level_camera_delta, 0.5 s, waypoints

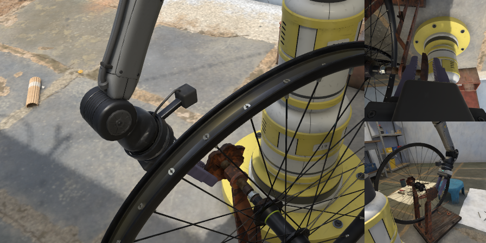R -5 503 426, 47 84 27, -49 0 87, 29. Camera 928, -6 67 74, 100 8 0

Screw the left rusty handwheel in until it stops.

R501488500493500512501
